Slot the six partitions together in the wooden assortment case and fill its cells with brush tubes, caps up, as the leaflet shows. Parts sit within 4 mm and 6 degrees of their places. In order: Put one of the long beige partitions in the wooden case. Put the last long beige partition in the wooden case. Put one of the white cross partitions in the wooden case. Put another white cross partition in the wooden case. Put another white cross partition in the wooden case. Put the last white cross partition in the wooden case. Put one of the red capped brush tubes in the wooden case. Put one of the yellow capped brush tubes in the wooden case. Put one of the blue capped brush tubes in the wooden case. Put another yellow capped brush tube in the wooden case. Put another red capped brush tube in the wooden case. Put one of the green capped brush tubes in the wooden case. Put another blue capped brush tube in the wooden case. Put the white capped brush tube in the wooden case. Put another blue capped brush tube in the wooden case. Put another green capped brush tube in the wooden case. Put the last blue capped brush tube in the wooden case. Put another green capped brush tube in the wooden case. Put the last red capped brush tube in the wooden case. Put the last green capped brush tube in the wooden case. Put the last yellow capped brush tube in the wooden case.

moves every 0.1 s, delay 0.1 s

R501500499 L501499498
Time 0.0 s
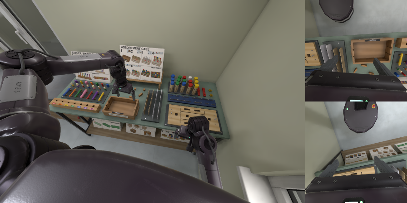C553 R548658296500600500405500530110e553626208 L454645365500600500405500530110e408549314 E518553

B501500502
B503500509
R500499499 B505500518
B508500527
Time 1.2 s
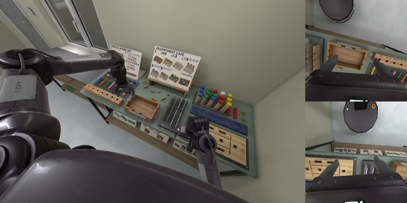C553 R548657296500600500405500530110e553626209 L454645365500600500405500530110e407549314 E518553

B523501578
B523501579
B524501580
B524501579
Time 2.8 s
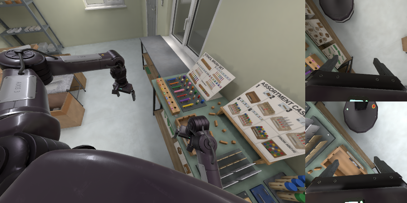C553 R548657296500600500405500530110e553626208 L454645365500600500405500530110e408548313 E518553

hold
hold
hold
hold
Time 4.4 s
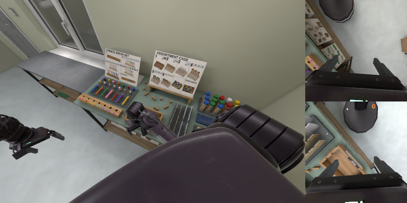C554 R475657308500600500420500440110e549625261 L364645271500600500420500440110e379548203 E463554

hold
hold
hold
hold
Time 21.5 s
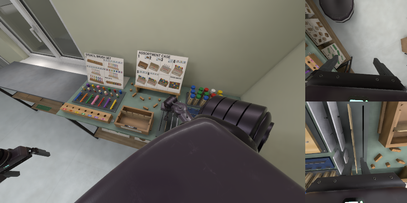C554 R532681353507596528403500525024e567619257 L361645261500600500425500434110e381548195 E459554

hold
R501501500
hold
hold
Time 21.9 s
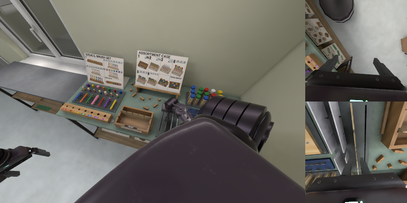C554 R533682353507596528403500525024e568619257 L362645261500600500425500434110e381548195 E459554

R500506500
R499514500
R499521500501500500500
R500526501
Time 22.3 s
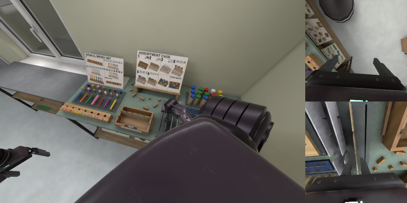C554 R532688353508595529403500525024e571619259 L361645261500600500425500434110e381548195 E459554

R502527500e507499513
R501523499500500500500
R501516499
R500509499
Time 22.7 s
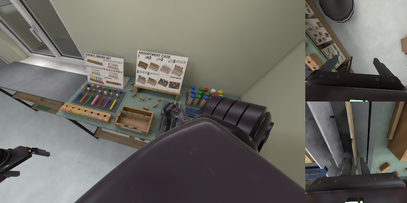C554 R532698353508595529403500525024e573618263 L361645261500600500425500434110e381548194 E459554

hold
hold
R501500500500500500476
hold
hold
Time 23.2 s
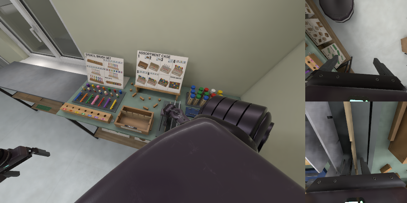C554 R532699353508595529403500525024e573618264 L362645261500600500425500434110e381548195 E459554

R501499499
hold
hold
hold
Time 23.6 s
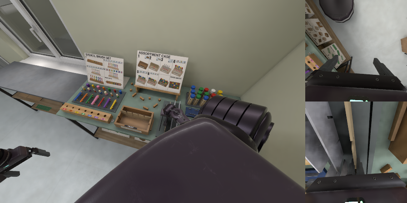C554 R532699353508595529403500525002e573618264 L362645261500600500425500434110e381548195 E459554

hold
R501492500
R501482500
R501469499
R500458499
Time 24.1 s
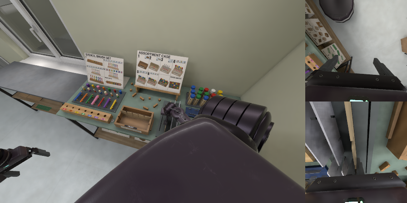C554 R532694353508595529403500525002e572618262 L362645261500600500425500434110e381548194 E459554

R498453498
R495455496
R487467492500497500500
R480481489500494500500
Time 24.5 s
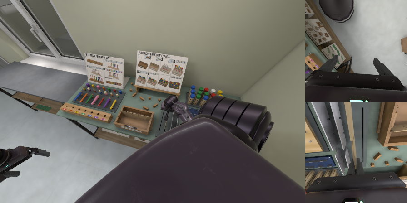C554 R529673351507595529403500523002e567619255 L362645261500600500425500434110e381548195 E459554

R477492488500489500500
R477498489500485501500
R478500490501483501500
R479500490501482501500
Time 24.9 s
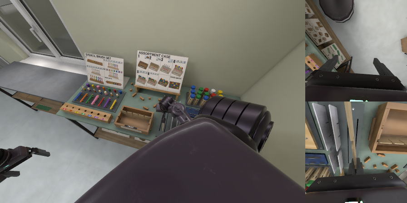C554 R520671347502595530400500506002e568619255 L362645261500600500425500434110e381548195 E459554

R479500491500482501500
R479500491500482501500
R478499492501482501500
R478499493501482501500e497503508
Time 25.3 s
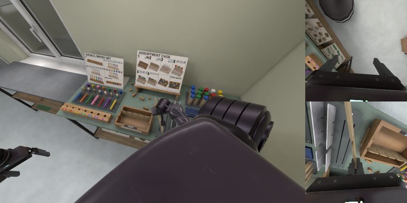C554 R508671343491595531403499475002e568619255 L362645261500600500425500434110e381548195 E459554

R479500494500482500500e494504509
R479500494500483500500e489505506
R477499495501483501500
R478499495501482501500
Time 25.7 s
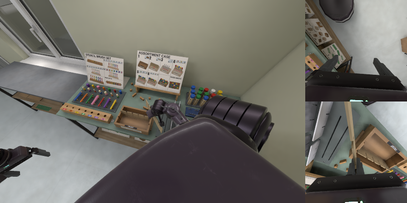C554 R498671340483594528414499449002e565620258 L362645261500600500425500434110e381548195 E459554

R478499495500482501500
R478500496500482501500
R478500497501482501500
R478499498501482501500
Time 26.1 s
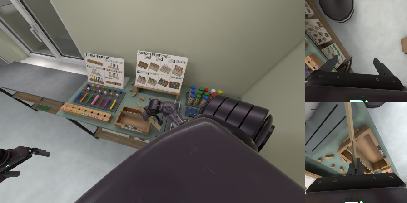C554 R488671339475594523431499427002e558623261 L362645261500600500425500434110e381548195 E459554

R478499498500483500500
R479499499500483500500
R479499500501482501500
R477500500501482501500
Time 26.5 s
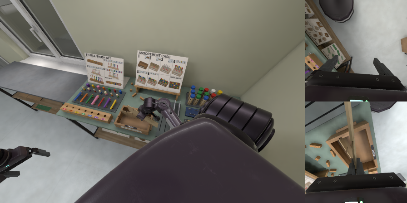C554 R478671338469594516454499411002e548625266 L362645261500600500425500434110e381548194 E459554

R474500502500483500500
R470501503500485500500
R471507504500490501500
R477513504
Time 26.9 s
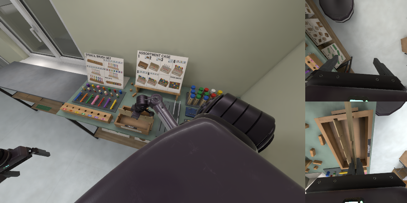C554 R465673339466594508474499403002e541626275 L362645260500600500425500434110e381548194 E459554

R488512502
R498508501
R502504500
hold
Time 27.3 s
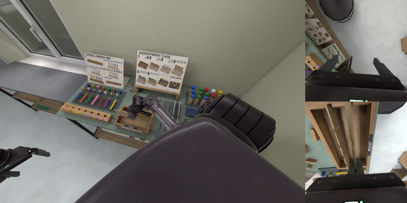C554 R461677340465593509475499403002e543625279 L362645260500600500425500434110e381548194 E459554

hold
hold
R501505499501500500500
R501510499
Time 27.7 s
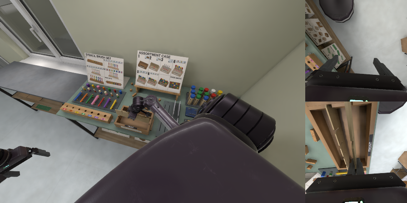C554 R461678340466593509475500403002e544625279 L362645260500600500425500434110e381548194 E459554

R502512499
R502511500500500500500
R503511499
R504510499
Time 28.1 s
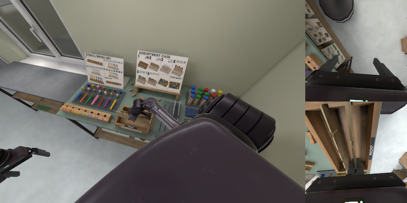C554 R461683340466594509475500403002e546625281 L362645260500600500425500434110e381548194 E459554

R503510499500500499500
R501511500
R501515500499500497500
R500519500499500496500
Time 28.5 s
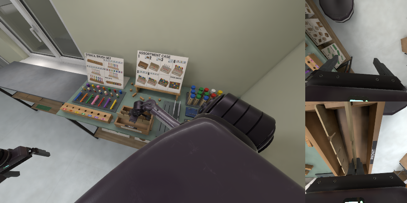C554 R461689340468594509475500403002e548624283 L362645260500600500425500434110e381548194 E459554

R500521500499500497500
R500519500
R501515500500500499500
R502510499
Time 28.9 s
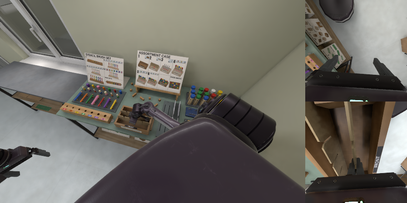C554 R461698340472596508475500403002e547624286 L362645260500600500425500434110e381548194 E459554

R502505500
R502502499
hold
hold
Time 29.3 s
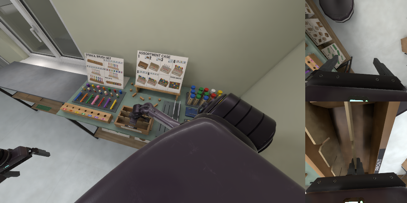C554 R461699340471595508475501403002e547624287 L362645261500600500425500434110e381548195 E459554

R501500500500500500500
hold
hold
hold
R501499500
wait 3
R501499499500500500522
hold
hold
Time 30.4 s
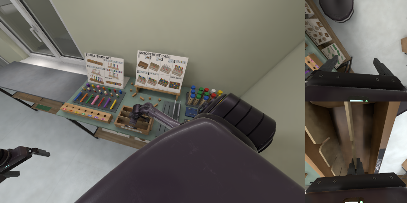C554 R461699340471595508475501403002e547624287 L362645260500600500425500434110e381548194 E459554

hold
hold
hold
hold
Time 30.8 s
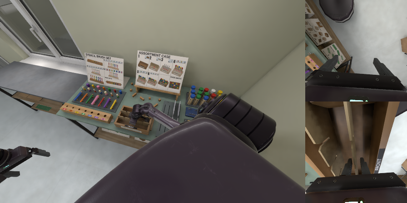C554 R461699340471595508475501403024e547624287 L362645260500600500425500434110e381548194 E459554

hold
R502493500
R502484500
R501470499
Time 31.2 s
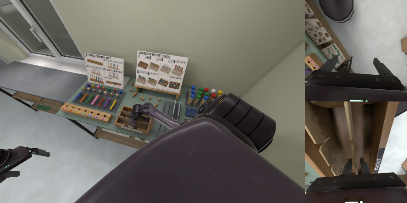C554 R461696340471595508475501403024e547624286 L362645260500600500425500434110e381548194 E459554

R502460499
R507461500
R515469502499501500500
R526482504499507500500
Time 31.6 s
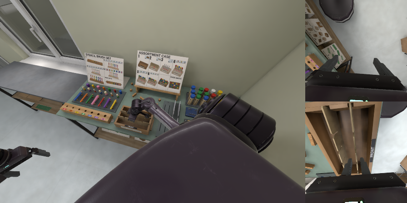C554 R463681340471595508475501403024e543625279 L362645260500600500425500434110e381548194 E459554

R534493506500513499500
R534498506500516500500
R530500504500518500500
R527500503500518500500
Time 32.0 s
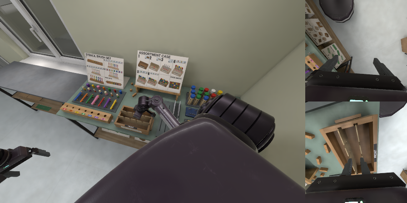C554 R476678343473595514456500410024e549625272 L362645260500600500425500434110e381548194 E459554

R526500502500518500500
R526500501500519500500
R526500500500519500500
R526499500500518500500
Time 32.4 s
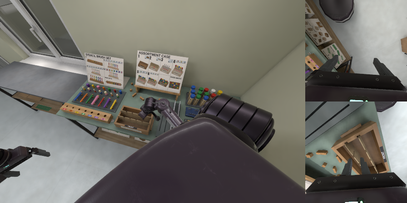C554 R486678344478595520435500424024e555624267 L362645261500600500425500434110e381548194 E459554

R526499499500518500500
R527500498500518500500
R527500497500518500500
R526500496500518500500
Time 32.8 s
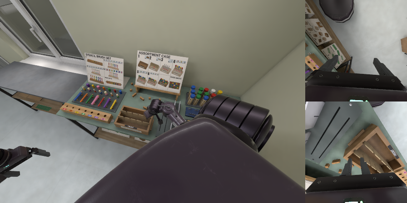C554 R497678343484596525416500446024e563622262 L362645261500600500425500434110e381548195 E459554

R526500496500519500500
R526500495500519500500
R526500494500518500500
R526500493500518500500
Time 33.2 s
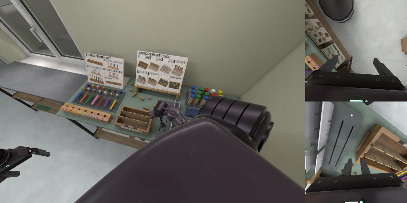C554 R508678342492596528404500472024e570619257 L362645261500600500425500434110e381548195 E459554

R526500492500518500500
R525499491500518500500
R526500490500519500500
R529500488500519500500
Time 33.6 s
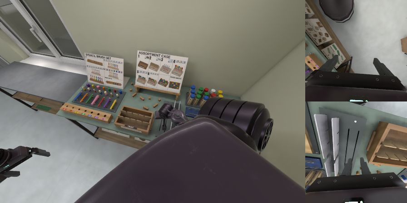C554 R519678338500596529400500500024e576614252 L361645261500600500425500434110e381548195 E459554

R531501485500517499500
R531506484500511499500
R528511486500504500500
R517511492
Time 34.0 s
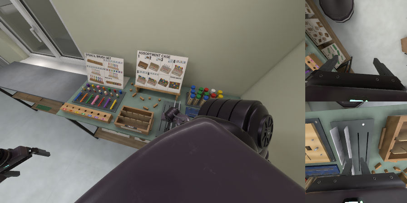C554 R534680332507596528403500525024e581607243 L361645261500600500425500434110e381548195 E459554

R507508497e506497503
R502505499e506499506
R501502500500500500500e501500502
Re499501501
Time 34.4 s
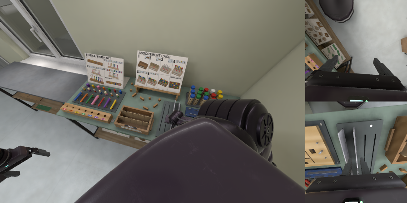C554 R537683330507596528403500525024e583606243 L361645261500600500425500434110e381548195 E459554

hold
R501500499
R500506498
R500514498
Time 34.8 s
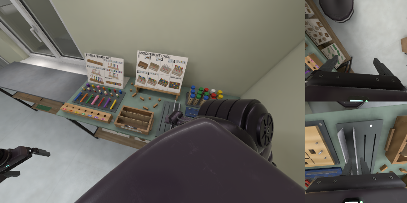C554 R536683330507596529403500525024e584606244 L361645261500600500425500434110e381548195 E459554

R500521499
R501526499
R501526499
R501523500
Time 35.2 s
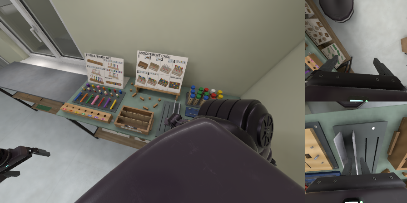C554 R536693330507596528403500525024e584607248 L361645261500600500425500434110e381548195 E459554

R501516499
R500508499
R500503499
R501501500
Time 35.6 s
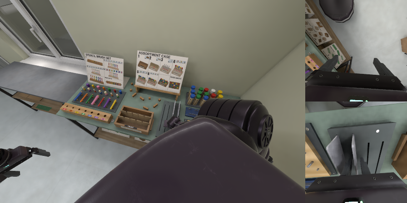C554 R536699330507596529403500525024e583609250 L361645261500600500425500434110e381548195 E459554

hold
R501500500500501500476
hold
R501499499500500500500
